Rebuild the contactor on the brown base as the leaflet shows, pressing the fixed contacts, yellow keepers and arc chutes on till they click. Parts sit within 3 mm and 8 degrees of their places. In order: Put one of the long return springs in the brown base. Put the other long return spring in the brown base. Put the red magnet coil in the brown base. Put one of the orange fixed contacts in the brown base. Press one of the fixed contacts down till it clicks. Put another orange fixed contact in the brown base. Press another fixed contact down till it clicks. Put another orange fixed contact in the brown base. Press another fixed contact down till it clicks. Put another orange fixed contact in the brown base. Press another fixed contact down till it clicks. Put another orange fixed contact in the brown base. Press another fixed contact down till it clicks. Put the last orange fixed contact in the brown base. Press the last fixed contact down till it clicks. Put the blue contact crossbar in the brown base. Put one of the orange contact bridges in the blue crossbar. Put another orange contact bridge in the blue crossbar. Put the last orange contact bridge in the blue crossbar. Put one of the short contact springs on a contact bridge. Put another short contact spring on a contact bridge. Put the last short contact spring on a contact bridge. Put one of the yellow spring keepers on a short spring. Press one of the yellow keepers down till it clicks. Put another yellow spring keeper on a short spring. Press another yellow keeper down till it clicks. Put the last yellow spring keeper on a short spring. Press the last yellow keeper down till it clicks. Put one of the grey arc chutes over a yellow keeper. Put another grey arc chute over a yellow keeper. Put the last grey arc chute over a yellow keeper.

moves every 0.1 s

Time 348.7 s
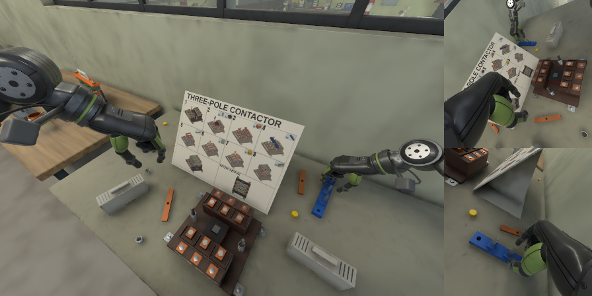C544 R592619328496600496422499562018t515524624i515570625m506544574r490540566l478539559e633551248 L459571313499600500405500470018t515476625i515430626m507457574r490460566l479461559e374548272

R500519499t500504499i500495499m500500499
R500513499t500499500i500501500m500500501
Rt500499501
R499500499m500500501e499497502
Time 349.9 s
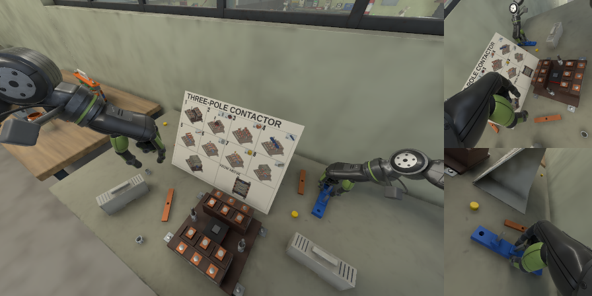C544 R592626328497600496422500563008t515531625i515564625m507543575r490540566l478539559e632551250 L459572313499600500405500470018t515476625i515430626m507457574r490460566l479461559e374548272

Rt500501500i500499500
Rt501508498i501492498m500500498l501500499
Rt501516494i502485495m500500497r500500497l501500497
Rt502520492i503481493m500500497
Rm500500497r500500497l501500497
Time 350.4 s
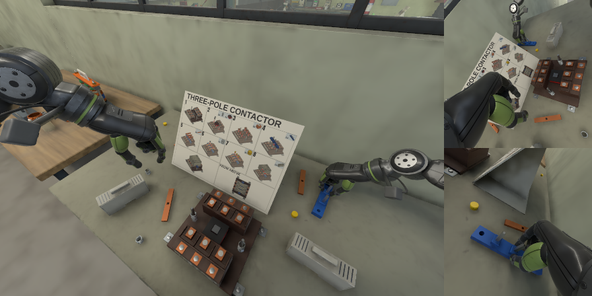C544 R592626328497600496422500563005t515533624i515563625m507543572r490540563l479539557e632551250 L459572313499600500405500470018t515476625i515430626m507457574r490460566l479461559e374548272

Rt502520493i503481493m500500497r500500497
Rm500500497l500500498
Rm500500497r500500497l500500498
hold
Rm500500497r500501497l500501498
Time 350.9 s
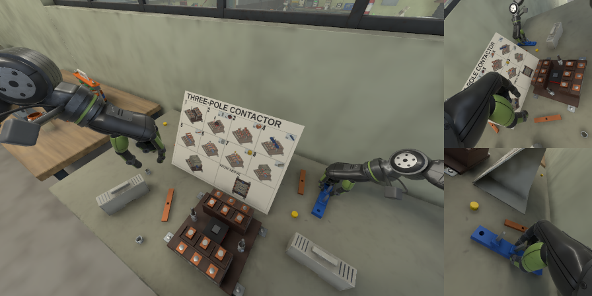C544 R592626328497600496422500563005t515533624i515563625m507544567r490540559l479540554e632551250 L459572313499600500405500470018t515476625i515430626m507457574r490460566l479461559e374548272

hold
Rm500500497l500501498
R499498499
Rm500501498r499501499l500501499
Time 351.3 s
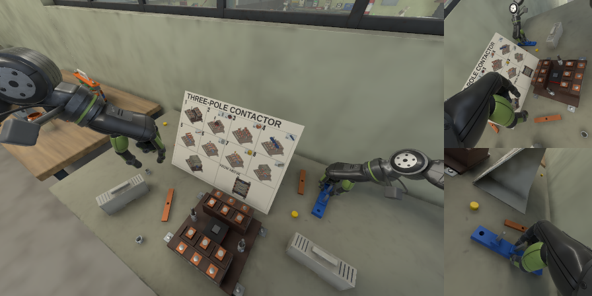C544 R592626328497600496422500563005t515533624i515563625m507544564r490541557l478541552e632551250 L459572313499600500405500470018t515476625i515430626m507457574r490460566l479461559e374548272

hold
hold
R494487495500496500500r500502499
R487476489500492500500
R477468481501486500500
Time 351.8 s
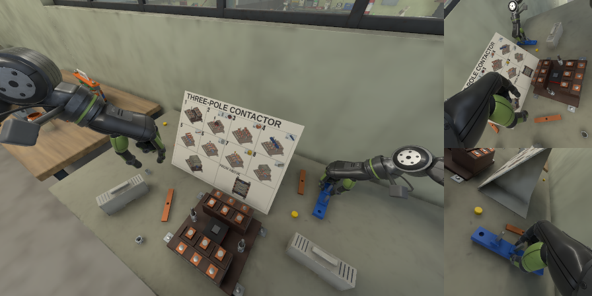C544 R589621326497600496418500558005t515533624i515563625m507545563r490543556l478542551e633551248 L459572313499600500405499470018t515476625i515430626m507457574r490460566l479461559e374548272

R468464473500481500500
R465462470500478500500
R465463470500477500500
R464463470499477501500e498488505
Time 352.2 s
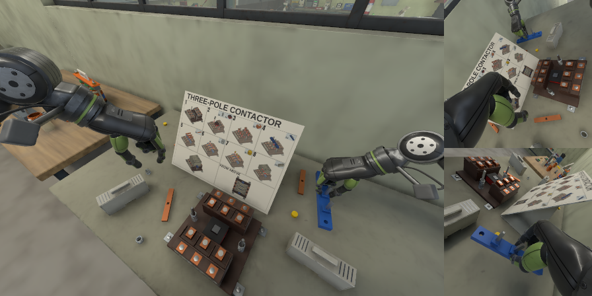C544 R575606314499600496404500530005t515533624i515563625m507545563r490543556l478542551e633548246 L459572313499600500405500470018t515476625i515430626m507457574r490460566l479461559e374548272

R463463470499477501500
R460465471500476500500
R457469472499475500500
R453475476499475500500
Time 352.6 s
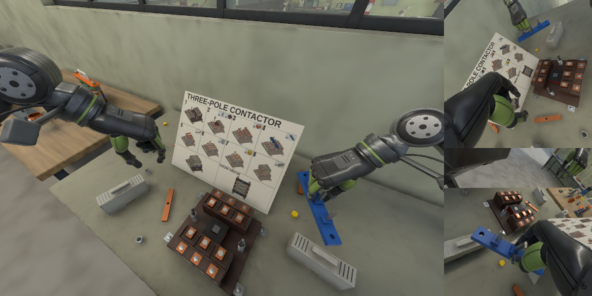C544 R558592301501600495400501494005t515533624i515563625m507545563r490543556l478542551e631542253 L459572313499600500405500470018t515476625i515430626m507457574r490460566l479461559e374548273

R448482479500474500500e478478544
R445492484499473500500e470478552
R443499489499473501500e461482557
R443506495500475501500e454489557
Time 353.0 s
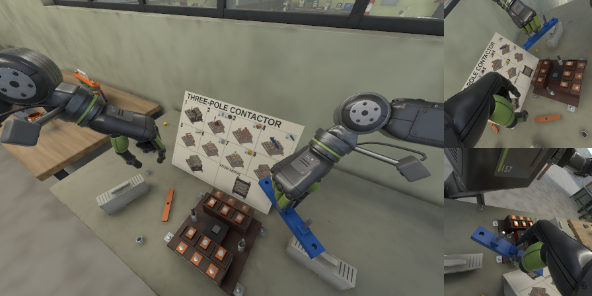C544 R534588294503600495411501454005t515533624i515563625m507545563r490543556l478542551e618533275 L459572313499600500405499470018t515476625i515430626m507457574r490460566l479461559e375548272

R444512499500477501500e447498556
R444516500500478501500e441506552
R446517501500478501500e439509544
R449516501500479501500e438511536
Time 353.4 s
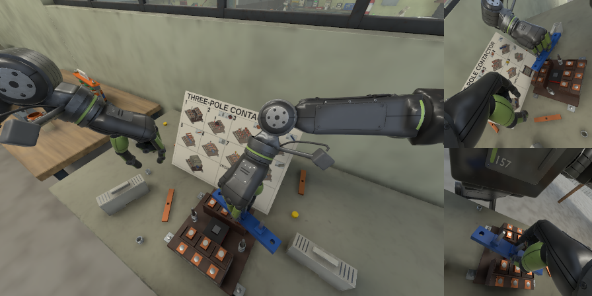C544 R510594294505600496433501426005t515533624i515563625m507545563r490543556l478542551e592534297 L459572313499600500405500470018t515476625i515430626m507457574r490460566l479461559e375548272

R456514501501482501500e443513527
R471515500501488501500e462512516
R486514500501494501500
R497508500
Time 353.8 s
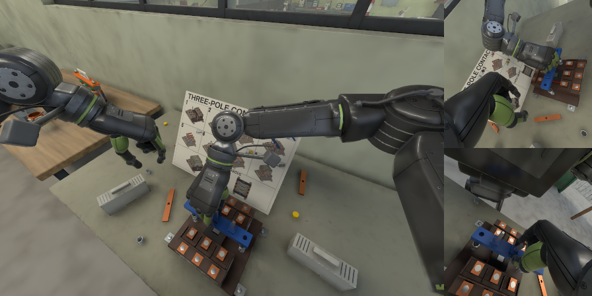C544 R496602295505600498448501414005t515533624i515563625m507545563r490543556l478542551e576539305 L460572313500600500405500470018t515476625i515430626m507457574r490460566l479461559e376548272

R501501499500500500500
hold
hold
hold
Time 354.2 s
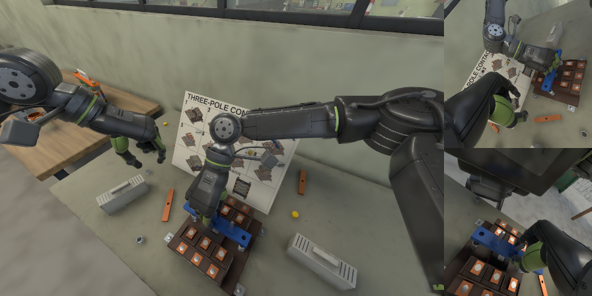C544 R496602295505600498449501414005t515533624i515563625m507545563r490543556l478542551e575539305 L459572313500600500405500470018t515476625i515430626m507457574r490460566l479461559e375548272

hold
R502499499
hold
R502499499
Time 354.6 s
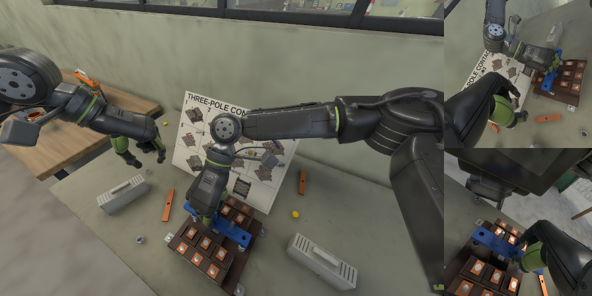C544 R496602295505600498448501414005t515533624i515563625m507545563r490543556l478542551e575539305 L459572313500600500405500470018t515476625i515430626m507457574r490460566l479461559e375548272

hold
hold
R501499500499500500500
R502500501497501500500
R502501500
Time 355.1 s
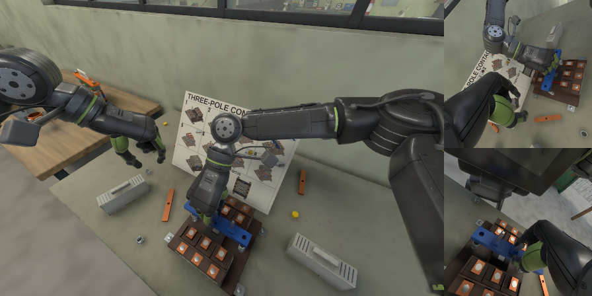C544 R496603295505600495448499415005t515533624i515563625m507545563r490543556l478542551e575540305 L459572313500600500405500470018t515476625i515430626m507457574r490460566l479461559e375548272

R502501499
R501502499
R501502499
R501503499
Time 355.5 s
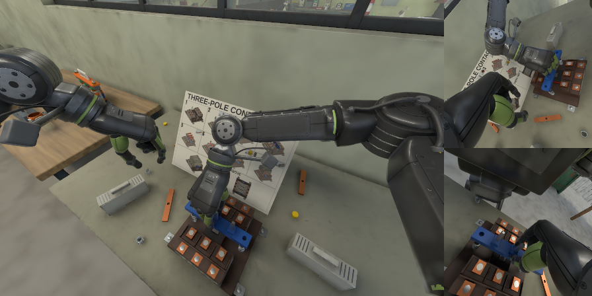C544 R496604295505600495448498415005t515533624i515563625m507545563r490543556l478542551e575541306 L459572313500600500405500470018t515476625i515430626m507457574r490460566l479461559e375548272

R501503499t501519494i503480493
hold
hold
hold
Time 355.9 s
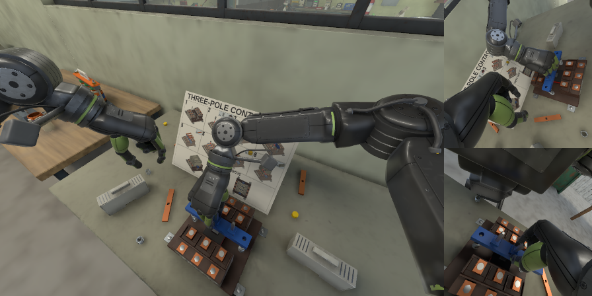C544 R496605295505600495448498415005t515533624i515562625m507545563r490543556l478542551e575542306 L459572313500600500405500470018t515476625i515430626m507457574r490460566l479461559e375548272

R501511498
R501522499e497510502
R501519499
R501510499
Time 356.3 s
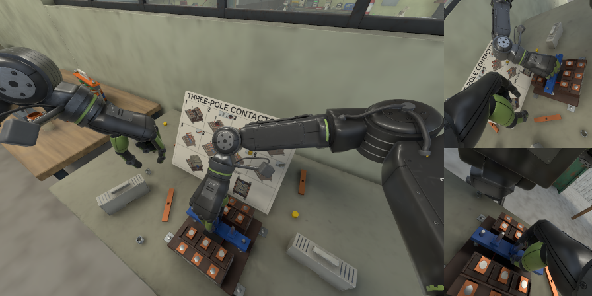C544 R497612295505600495448498415005t515533624i515563625m507545563r490543556l478542551e574545306 L459572313500600500405500470018t515476625i515430626m507457574r490460566l479461559e375548272

hold
R501500499
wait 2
R501500499t502515495i503485495
Rt501505499i501495499
R501499499t500499500i500501500
Rt500497500i500503500
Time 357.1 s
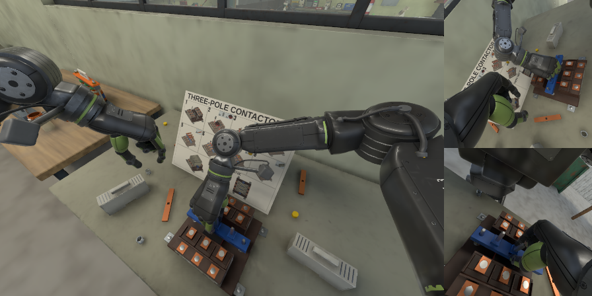C544 R496613295505600495448498415007t515532625i515564626m507545563r490543556l478542551e574546306 L459571313500600500405500470018t515476625i515430626m507457574r490460566l479461559e375548272

Rt500495500i500504500
Rt500489500i500509500m500501503r500498504l501498502
Rt500492500i499506500m500498507r500499504l501497503
Ri499502500m499498508r500498507l500498505
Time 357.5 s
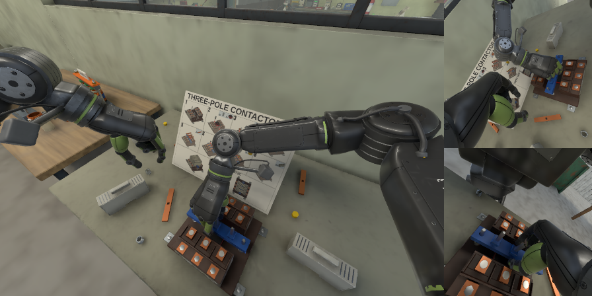C544 R496613295505600495448498415020t515523625i515572626m507544566r490541559l479540553e574546306 L459571313500600500405500470018t515476625i515430626m507457574r490460566l479461559e375548272

Ri500499500m499499507
Rr500500503l500500502
Rr500500502l501500502
Rm500501502r500500502l501500503
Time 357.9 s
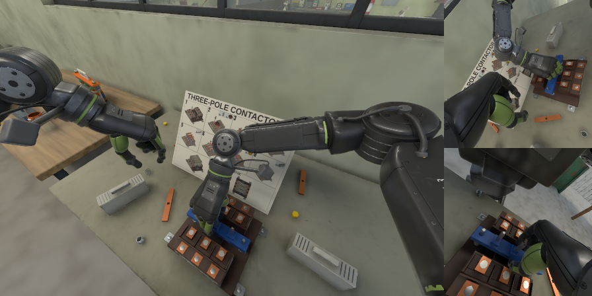C544 R496613295505600495448498415020t515522625i515572626m506543573r490540564l479539557e574546306 L459571313500600500405500470018t515476625i515430626m507457574r490460566l479461559e375548272

R501497499r500500502l501500503
R501486499l501500503
R503475499500501500500l500500501
R514468500499504499500e516481493
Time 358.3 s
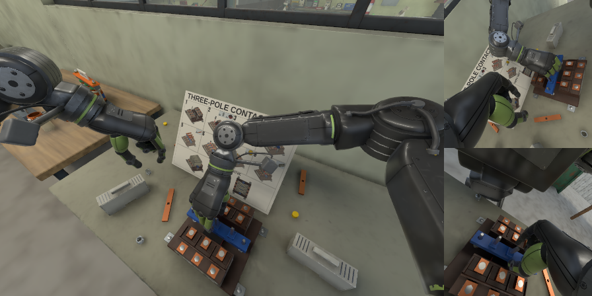C544 R498606295505600495446498416021t515522625i515572626m506544574r490541566l479539560e576543306 L459572313500600500405500470018t515476625i515430626m507457574r490460566l479461559e375548272

R528467502499508499500e530479487
R542475504499513500500e546486480
R553486505498517499500e554493473
R557490505497518499500e553496468
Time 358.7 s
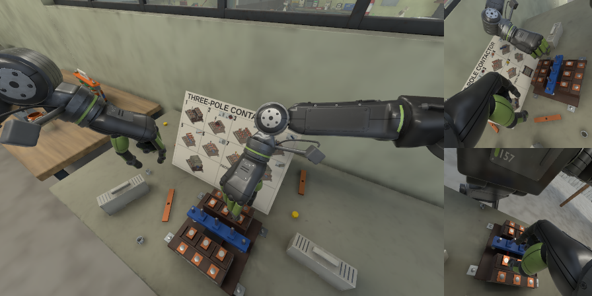C544 R517597298505600491430497429021t515522625i515572626m506544574r490541566l479539560e595537297 L459572313500600500405500470018t515476625i515430626m507457574r490460566l479461559e375548272

R556491505498517499500
R555491506498517498500
R555491506498518498500e541501458
R556490505498517498500e536502457
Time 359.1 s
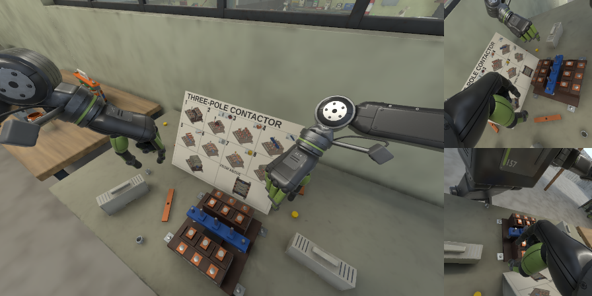C544 R541593301503599487413497451021t515522625i515572626m506544574r490541566l479539560e616537279 L459572313500600500405500470018t515476625i515430626m507457574r490460566l479461559e375548272

R556490506498517498500e531506458
R556493509498519498500e525506460
R554497513497520498500e519507466
R549505521497521499500e512509477
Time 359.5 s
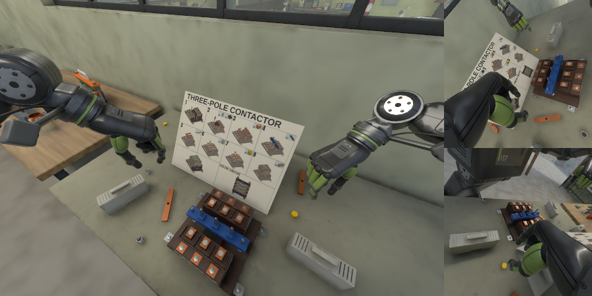C544 R565591306500599483402497479021t515522625i515572626m506544574r490541566l479539560e627541262 L459572313500600500405500470018t515476625i515430626m507457574r490460566l479461559e374548272

R542514530497523499500e506508489
R529523537497523499500
R517529542498521499500
R507533544498519499500
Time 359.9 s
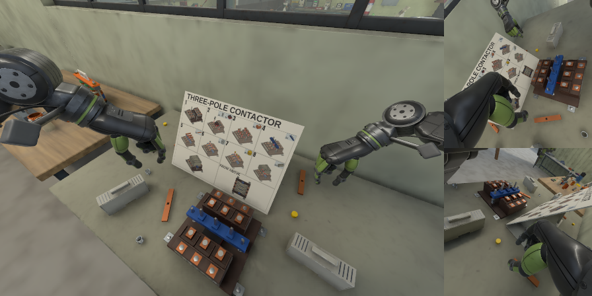C544 R577602323494598479401497513021t515522625i515572626m506544574r490541566l479539560e628545262 L459572313499600500405500470018t515476625i515430626m507457574r490460566l479461559e374548272

R501534544498518499500
R499533541499517500500e486508526
R498530536500515500500
R498524526500511499500
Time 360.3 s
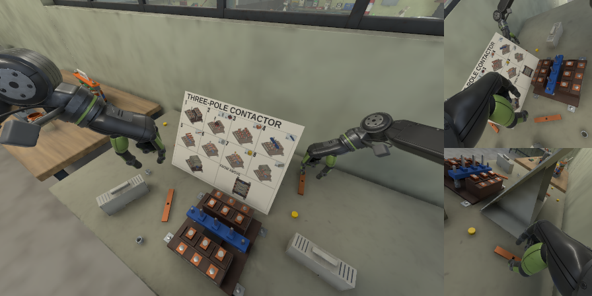C544 R577616339489597478407498536021t515522625i515572626m506544574r490541566l479539560e622549273 L459572313499600500405500470018t515476625i515430626m507457574r490460566l479461559e374548272

R498516515500506500500
R498507507501503500500
hold
hold
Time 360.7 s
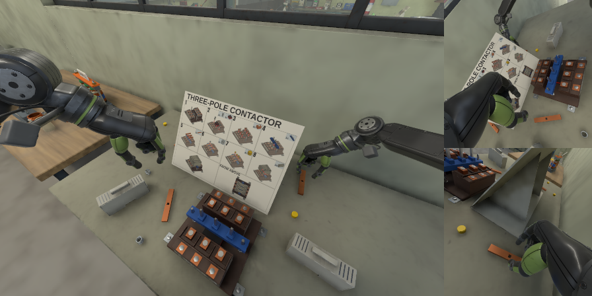C544 R577619342488597479408498540021t515522625i515572626m506544574r490541566l479539560e620552276 L459572313499600500405500470018t515476625i515430626m507457574r490460566l479461559e374548272

hold
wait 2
R499499500
hold
R499499499
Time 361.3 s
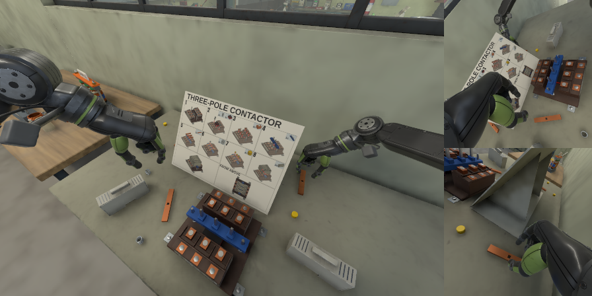C544 R576620343488597479408498540021t515522625i515572626m506544574r490541566l479539560e620552276 L459572313499600500405500470018t515476625i515430626m507457574r490460566l479461559e374548272

hold
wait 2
R500508498t500504499i500496499
R499518497500501500500t501510498i501490498m500500498r500500498l500501498
R499521498t500504499i500496499m500500499r500499500l500500499e498515502
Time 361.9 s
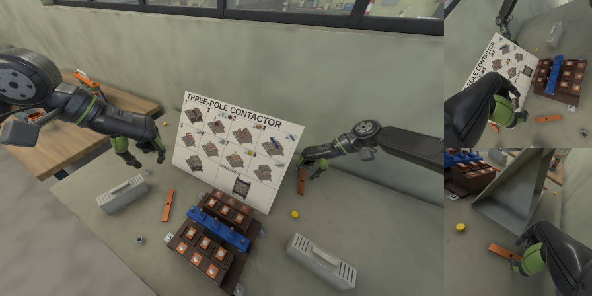C544 R576624342488597479409498541014t515526624i516567625m506544574r490541565l479539559e620554276 L459572313499600500405500470018t515476625i515430626m507457574r490460566l479461559e374548272

R500519499t501509498i501491498m500500498r500500498l500500498e498515503
R500515499t500499500i500500501m500500501r500500501l500500501
R500509498t500505499i500495499m500500499r500501499l501500499
R500503499t499494502i499506501m500500502r500500502l501500501
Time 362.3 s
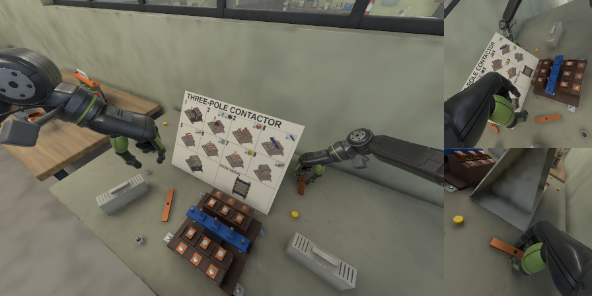C544 R576630342488597479409497541008t515530623i516562624m506544573r490540565l478539559e619558277 L459572313499600500405500470018t515476625i515430626m507457574r490460566l479461559e374548272

R500501499t499493502i499506501
Rt499492502
Rt499492502
Rt499496501i500496500
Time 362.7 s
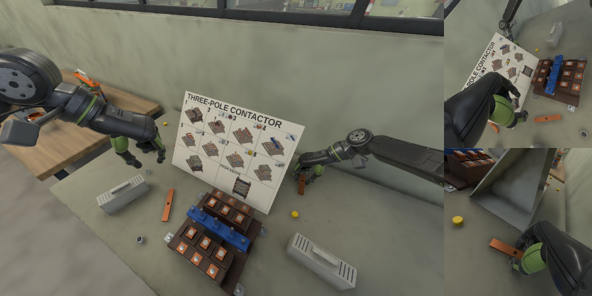C544 R576630342488597479409497541013t516528624i515568625m506544575r490540566l479539559e619558277 L459572313500600500405500470018t515476625i515430626m507457574r490460566l479461559e375548272

Rt499498500
Rt499499500i500495500
Ri500495500
Rt499497501i500495500
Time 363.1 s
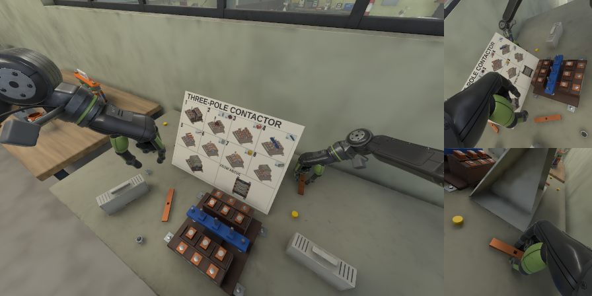C544 R576630342488597479409497541009t516529624i515562625m506544575r490540566l479539559e619558277 L459572313499600500405500470018t515476625i515430626m507457574r490460566l479461559e375548272

Ri500495500
Ri500495500
Rt500504499i501494498m500500499r500500499
Rt500510497i502489495m500500497r500500497l500500498
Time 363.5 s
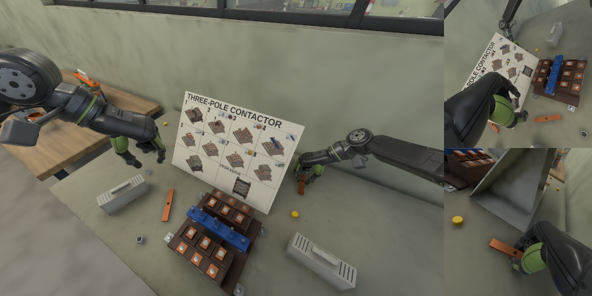C544 R576630342488597479409497541008t516528624i516558626m506544574r490540566l479539559e619558277 L459572313500600500405500470018t515476625i515430626m507457574r490460566l479461559e375548272

Rt501516495i503485493
Rm500500497r500500497l501500497
Ri502486495m500500497r500500497
Rm500500497r500500497l501501498
